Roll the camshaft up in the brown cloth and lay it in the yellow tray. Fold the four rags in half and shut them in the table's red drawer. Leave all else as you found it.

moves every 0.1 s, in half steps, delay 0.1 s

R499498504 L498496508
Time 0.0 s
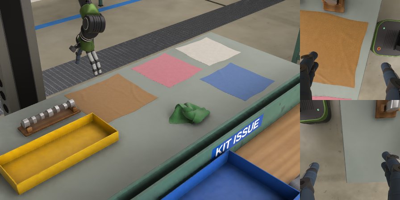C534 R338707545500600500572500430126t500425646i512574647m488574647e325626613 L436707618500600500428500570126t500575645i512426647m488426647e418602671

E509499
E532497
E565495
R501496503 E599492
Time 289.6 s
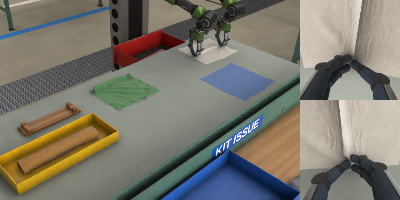C534 R570736718500600500564500423000t500492647i512508648m488509648e514639739 L614736754500600500436500577000t500510647i512495648m488495648e578640801

R496504501t500509496i500493497m500494497 Lt500468480i500525486m500523486
Rt500522489i500484492m500485493 Lt500467477i500526484m500525484
R496502501t500533480i500476486m500477487 Lt500468478
R496502501t500535477i500473484m500474485
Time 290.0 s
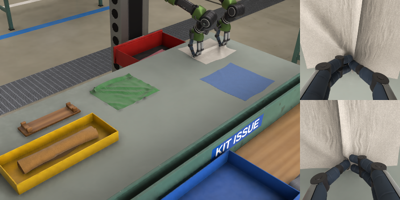C534 R570737718500600500564500423000t500491646i512506647m488508647e514639739 L613737754500600500436500577000t500506645i512497646m488497646e578640801

hold
L499502504
hold
R496504501
L499504504
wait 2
R496502501 Lm500524486
hold
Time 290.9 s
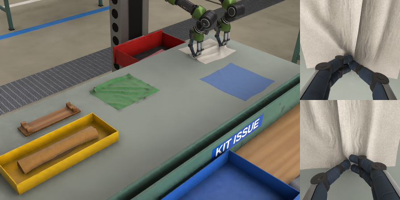C534 R571737718500600500564500423000t500492646i512506647m488508647e514639739 L613737754500600500436500577000t500506645i512497646m488497646e578640801

hold
hold
R496504501 L499502504
hold
hold
L500504502
R496502499
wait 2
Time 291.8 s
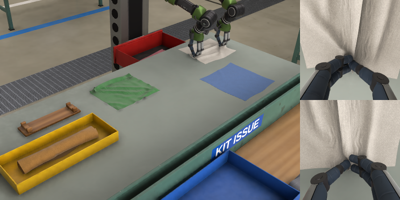C534 R571737718500600500564500423000t500492646i512506647m488508647e514639739 L613737754500600500436500577000t500506645i512497646m488497646e578640801

L499502504
R496504501
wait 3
R497498503496500499500 L499498502497500497500
R497494505493500496500 L498492500495500495500
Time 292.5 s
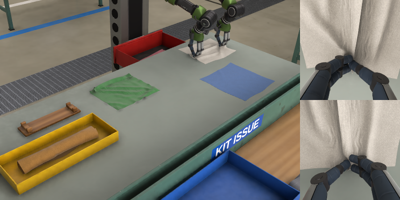C534 R571737718500600500564500423000t500492646i512506647m488508647e514639739 L613737754500600500436500577000t500506645i512497646m488496646e578640801

R500486506490500494500 L496484501492500494500
R498480507490500492500 L496478501490500492500
R495476505487500489500t500530479 L495474503487500489500
R495472505484500487500 L495470503484500485500
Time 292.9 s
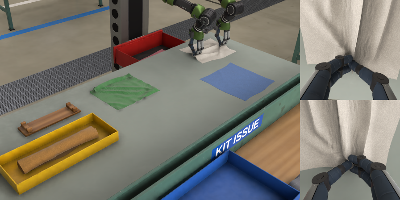C534 R571736719502600497564496423000t500496645i512505646m488505646e510642743 L613736754502600497436504577000t500505645i512497646m488497646e574643805

R495468503482500486500 L495466505482500484500
R495462503482500484500 L495462505482500484500
R493460504482500484500 L495458505482500484500
R493458504482500484500 L495456505482500484500
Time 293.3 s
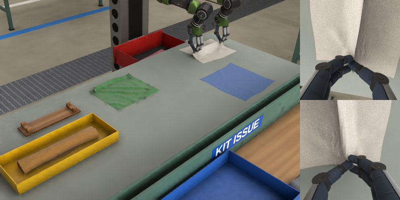C534 R571730719510599487563483424000t500496645i512505646m488505645e501647748 L613730754511599487437517576000t500505645i512497646m488497646e567648814

R493456504482500484500 L493456506482500484500
R491454504482500484500 L493456506482500484500
R491452506482500484500 L491454506482500484500
R489450507482500484500 L491450506482500484500
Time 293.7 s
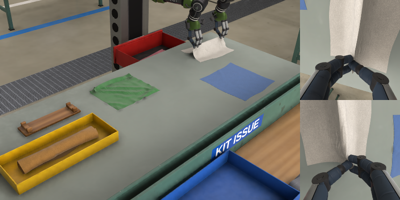C534 R570723720519595477561470427000t500496645i512505646m488505645e491651753 L612723755519595477439530573000t500505645i512497646m488497646e560652823

R487446507482500484500 L489446507482500484500
R484444508482500486500 L488442509482500484500
R482442509482500486500 L482442511482500486500
R480442511482500486500 L481442513482500486500
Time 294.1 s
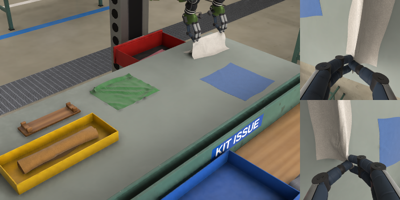C534 R569714720528590467558457430000t500496645i512505646m488504645e482653758 L611714755528590467442543569000t500505645i512498646m488497646e554653831

R476444512482500484500 L477444514482500486500
R472448513482500484500 L475448515482502484500
R468458514482500484500 L470458514482502484500
R465468515482500486500 L467468517484500485500
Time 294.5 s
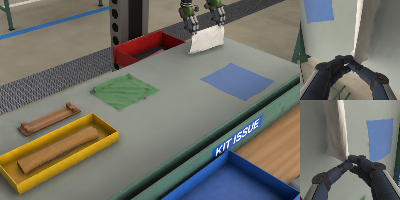C534 R565705722535584458553445435000t500496645i512505646m488504645e473654761 L608705757535584458446555564000t500505645i512498646m488497646e548654840

R454478516487500491500 L455478519487498489500
R443484519492498494500 L441484521492496494500
R424490519495496497500 L420490524
R408492521 L402492529498496499500
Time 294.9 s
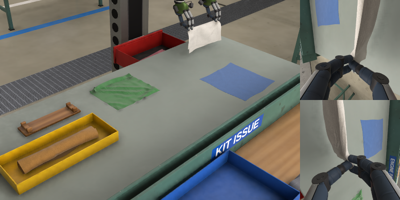C534 R559700725540578452550437440000t500496645i512504646m488504645e463654765 L601700760540578452450563559000t500506645i512498646m488497646e542654849

R396494522498496499500 L390496532498496499500
R392496523498496499500 L387498533498496499500
R393500525498494499500 L387502533500496498500
R393504525 L387504533
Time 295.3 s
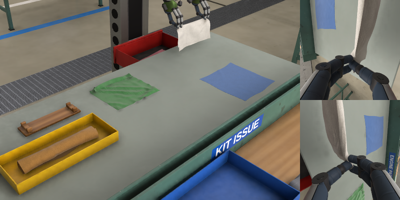C534 R543699728542577452550436442000t500496645i512504646m488504645e446651770 L585699764543577452449564557000t500506645i512498646m488497646e539651861

R393508525500496500500 L387508533500496500500
R394510522 L390512532
R408514521500496500500 L404518528500496502500
R427518520500496502500 L422522528
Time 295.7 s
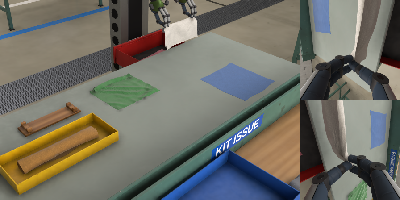C534 R526700732544576453552435444000t500496645i512504646m488504645e429644776 L566700769544576452448565556000t500506645i512498646m488497646e546649872

R449526519503498503500 L448530521505498505500
R469536516506500507500 L468538518508500506500
R481550513508500508500 L481552515511500510500
R488560509511500510500 L487564514511500510500
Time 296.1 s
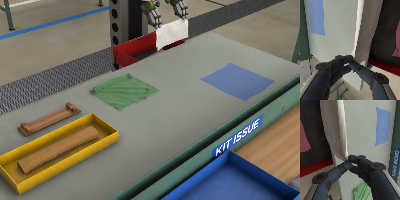C534 R516704735543578454553437444000t500496645i512504646m488504645e421639780 L556704773544577454447563556000t500506645i512498646m488497646e552648874

R491568506511500510500 L492570510511500512500
R495570505511500510500 L494572510511500512500
R499568502511500510500 L498570507511500510500
R500564500511500510500 L499568502511500510500
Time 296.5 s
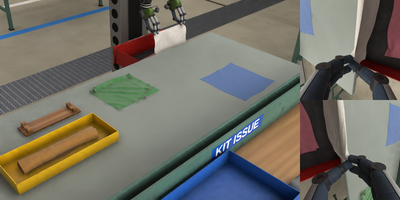C534 R514715737539582459556443440000t500496645i512504646m488504645e424641781 L554714774539582459443557560000t500505645i512498646m488497646e551648872

R500562500511500512500 L502566500511500510500
R501562498509500512500 L502564500511500510500
R503562497509500510500 L504564499511500510500
R505560497511498510500 L504564499511500510500
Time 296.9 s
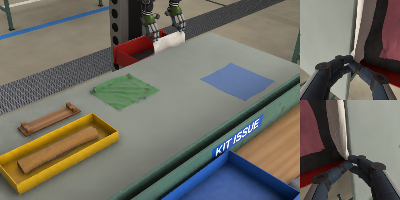C534 R514725737534587464559450437000t500496645i512504646m488504645e430644780 L554725774535586463440550563000t500505645i512498646m488497646e549650868

R505560495511500510500 L505564497511500510500
R505556495511500510500 L505560497511500510500
R505540495 L503544497
R503522497 L502524500505500505500
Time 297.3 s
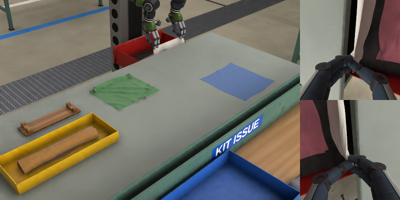C534 R514735737529590469562457434000t500496645i512504646m488504645e437647779 L554735774530590468438544565000t500505645i512497646m488497646e547651862

hold
hold
hold
hold
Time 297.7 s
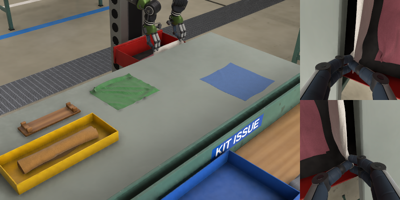C534 R515738736528591470563459434000t500496645i512504646m488505645e439648778 L555738774528591470437541566000t500505645i512497646m488497646e547652860

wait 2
R500504502 L499506504
R499510504 L497514505
R498516509500498502500 L494520510
R495520512 L491522513502500500500
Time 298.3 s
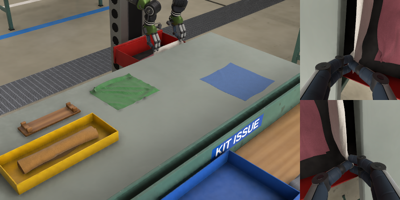C534 R515739736528591470563459434000t500496645i512504646m488505645e439648778 L554739774528591470437541566000t500505645i512497646m488497646e547652860

R489522515 L487524516
R484524518 L482524519502500501500
R477526524502500501500 L478526526
R470530530 L473528532502500501500
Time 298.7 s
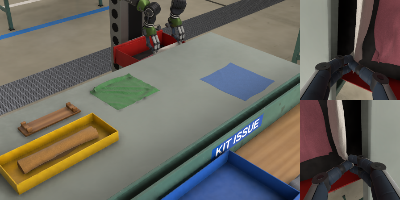C534 R514742739528592471563460434000t500496645i512504646m488505645e439648777 L553743776528592471437540567000t500505645i512498646m488497646e547652860

R466534537503500503500 L468534537503500503500
R461540541503500503500 L465540540503500503500
R459542543505500505500 L461542543503500505500
R459544543 L460544545505500505500
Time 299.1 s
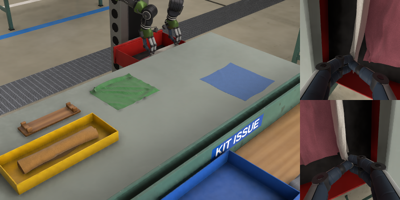C534 R509748744526592472564462433000t500496645i512504646m488505645e436647776 L548748782527592473436538567000t500505645i512498646m488497646e549651862

R463542542505500503500 L463542542
R464540538503500503500 L467540539503500503500
R468536535505500503500 L469536534503500503500
R470532530 L471534532503500503500
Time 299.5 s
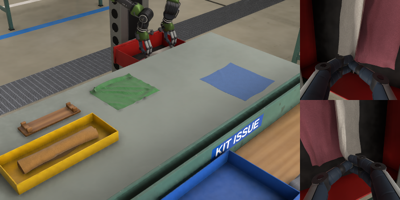C534 R502755751524593474565464432000t500496645i512504646m488505645e433647773 L541755789525593475436536568000t500505645i512497646m488497646e551651863

R472530530503498503500 L474530529503500503500
R474528527503500503500 L476528529503500503500
R476526527 L478526526503500503500
R477524524502500501500 L478524526
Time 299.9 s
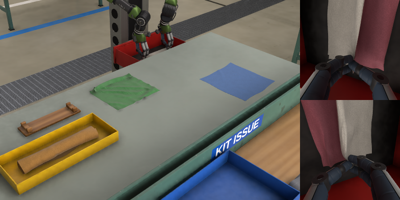C534 R498760756523594476565467432000t500496645i512504646m488505645e432646770 L537760793524594476435534568000t500505645i512497646m488497646e553651862

R479522524 L479522524
R481520521 L481520523
R481518521502500501500 L481518521502500501500
R480516519 L483516521
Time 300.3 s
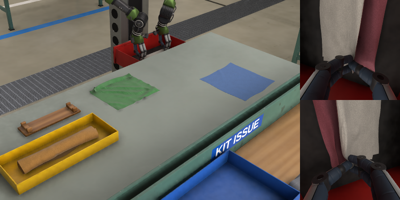C534 R494764760522595476566468432000t500496644i512504646m488505645e431646766 L533764797523595477435532568000t500505645i512497646m488497646e555651861

R482514519 L484514518
R484512517 L486512518500500502500
L489508513
L494504508500500502500
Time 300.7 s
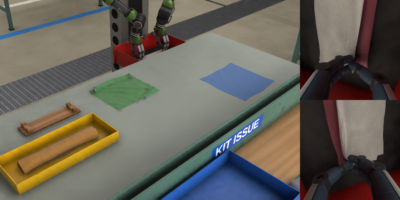C534 R492766763522595477566469431000t500496644i512504646m488505645e431646761 L531767800522595478435532569000t500505644i512497646m488497646e557652860

hold
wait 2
Rt500526482i500479488m500481489 Lt500474482i500521487m500520488
R499500502500500502500t500509493i500494495m500495496 Lt500490493i500505495m500505495
Rt500488500i500512500m500512501 L501500498t500511500i500486500m500487500
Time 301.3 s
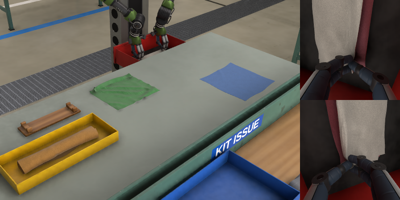C534 R491767764522595477566469431000t500496644i512504646m488505645e431646761 L529767802521595478434531569000t500505644i512497646m488497646e557652860

Rt500480502i500518501m500518502 Lt500519501i500481501m500481501
Rt500479502i500520501m500519501 Lt500521502i500479501m500480501
Rt500488501i500511501m500511501 L500498498t500512501i500488501m500488501
R502494500t500496500m500504500 L500492498500500502500t500503501i500496501m500496501
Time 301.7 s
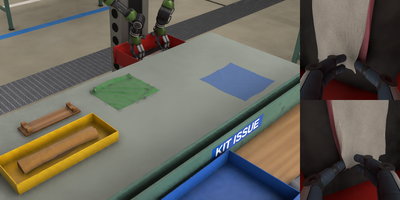C534 R490767764521595478566470431023t500479645i512519646m488520646e431646760 L530768801521595478434531569023t500521645i512481646m488481646e557652860

R502488500502500501500 L500486498
R502478500t500501500i500499500m500499500 L502476500t500499500i500501500
R502470500 L502470500502500501500
R501464498500500500500 L504464499500500500500
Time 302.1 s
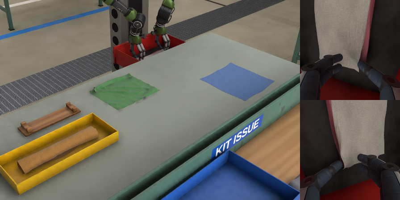C534 R490766764520595478566470431032t500475645i512524647m488524647e430646761 L530766801521595478434530569031t500524646i512477647m488477647e557651861

R503460497497500497500 L503460497498500499500
R505454495495500495500 L507454494495500495500
R510450491495500495500 L508450492495500495500
R511444487495500495500 L511444487494500493500
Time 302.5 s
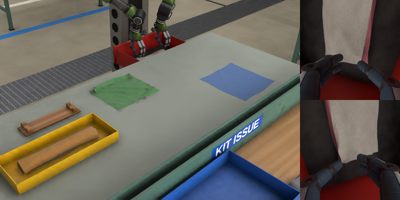C534 R491759763521595478566469431030t500476645i512523646m488523646e426644761 L530759801521595478434531569030t500524645i512477647m488477647e558650865

R515438484495500495500 L513440486494500493500
R515432484495500495500 L516434483
R516432483495500495500 L516432482495500495500
R511450487 L513450486
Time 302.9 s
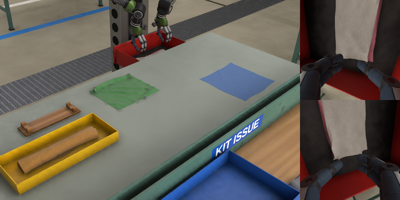C534 R493749761524594475565465432030t500476645i512523646m488523646e421641763 L532749798524594475435535568030t500524645i512477647m488477647e560649869

L506472492
R503490495498500499500
hold
hold
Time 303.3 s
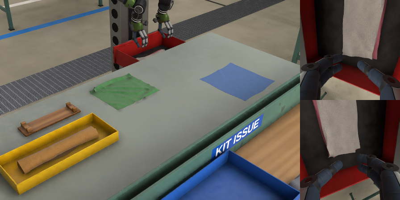C534 R495743759525593474564464433030t500476645i512523646m488523646e419640764 L534743796525593473436537567030t500524645i512477647m488477647e560648872

hold
hold
R500500502
hold
hold
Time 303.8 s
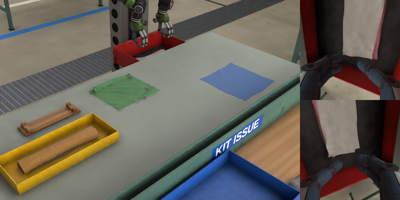C534 R495743759525593473564463433030t500476645i512523646m488523646e418640764 L534743796526593473436537567030t500524645i512477647m488477647e560648872

hold
R512476491497500497500 L514476490497500497500
R526452481494500493500 L529454482492500494500
R538434472489500490500 L539434476489500490500
R544430468489500488500 L545430472489500488500
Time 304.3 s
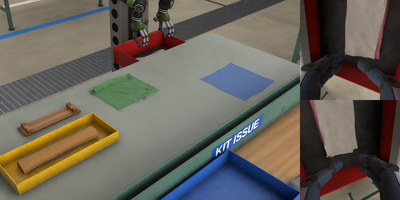C534 R496740758527592472564461433030t500476645i512523646m488523646e418639765 L536740795527592472436539567030t500524645i512477647m488477647e560647873

R547434465489500488500 L547432467489500488500
R548438463489500488500 L551438465489500488500
R552448460487500489500 L554448462489500488500
R553456458487500489500 L556456459489500488500
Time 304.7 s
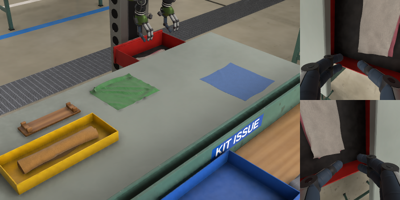C534 R504729753533588467561453436030t500476645i512523646m488523646e417639769 L543729790532588466439547564030t500524645i512477647m488477647e557646877

R557466455 L557466457491500490500
R560472452494500493500 L559472454494500491500
R563476449495500495500 L562476453495498495500
R565478447 L566478450495498495500
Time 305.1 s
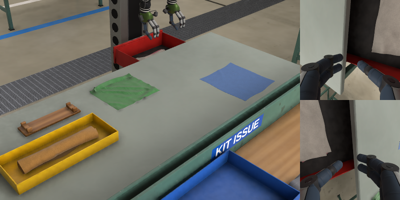C534 R512723746537585462559447439030t500476645i512523646m488523646e422641773 L552723784536585462442553562030t500524645i512477647m488477647e551646877

R569480446495500497500 L569480447
R570480443497500497500 L571480445497500495500
R572482443497500497500 L572482443497500495500
R576482440497500497500 L574482440
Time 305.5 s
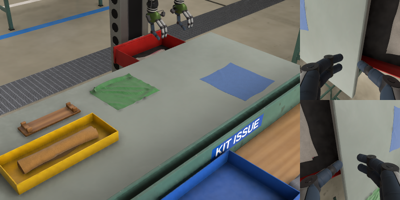C534 R524719736539583460558444440030t500476645i512523646m488523646e433646775 L564719774538583460442556560030t500524645i512477647m488477647e544649871

R577484437495498497500 L577484437497498497500
R580484434495498497500 L581484436497498497500
R582486432495498497500 L582486434495498495500
R586486431497500497500 L584486433
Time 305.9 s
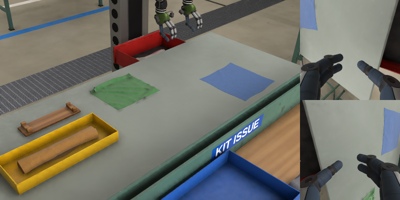C534 R537716726541582459557442442030t500476645i512523646m488523646e446651773 L577716764540582458443558559030t500524645i512477647m488477647e542652860

R587488429497500497500 L585488429497498495500
R591488426497500495500 L589488426497498495500
R592490423495500495500 L590490424
R594490423 L592490423497500497500
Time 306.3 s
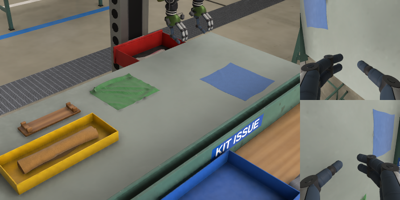C534 R551714714542580458556440443030t500476645i512523646m488523646e461654767 L591715752542580457444560557030t500524645i512477647m488477647e545654846

R597492420495500497500 L595492420495500497500
R599492419 L597492420495500495500
R603494416497498497500 L601494417
R599494419497498497500 L595494420497498497500
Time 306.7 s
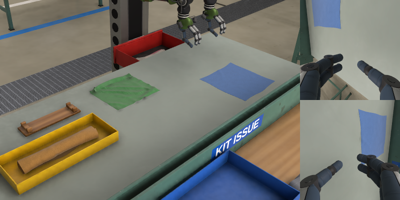C534 R568713700544578456555438444030t500476645i512523646m488523646e478654758 L607713739544578455445563556030t500524645i512477647m488477647e552654831

R570496441 L570496441
R537496468498500499500
L510496491500500498500
hold
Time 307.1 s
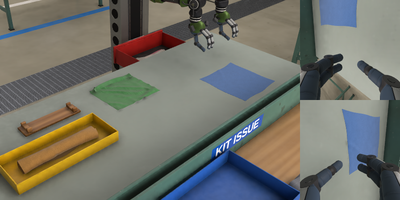C534 R581713689545577455555436445030t500476645i512523646m488523646e491650749 L620713728545577455446564555030t500524645i512477647m488477647e560651818

L497496503
hold
hold
hold
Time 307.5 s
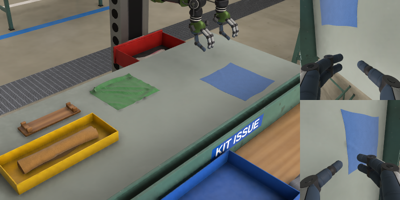C534 R581713689545577455554436446030t500476645i512523646m488523646e491650749 L620713728546577455446564554030t500524645i512477647m488477647e560651818

R500500502
hold
hold
B501496500
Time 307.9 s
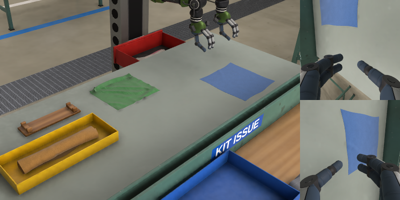C534 R581713689545577455554436446030t500476645i512523646m488523646e492650749 L620713728546577455446564555030t500524645i512477647m488477647e560651818

B502484500
R498500499 B504468500
B506456501
R489502488501500498500 B506452501
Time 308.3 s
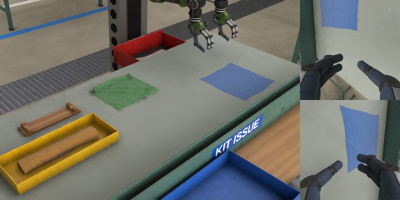C534 R580713687545577454555436446030t500476645i512523646m488523646e488650744 L619713726545577454446564554030t500524645i512477647m488477647e557651813

B506455500
B504466500
L505498511498500500500 B502483500
hold
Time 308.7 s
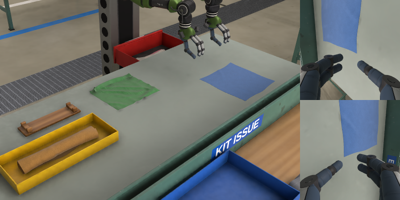C534 R566713669546577455554436445030t500476645i512523646m488523646e476650730 L605713708546577455446564555030t500524645i512477647m488477647e545651798

hold
hold
hold
hold
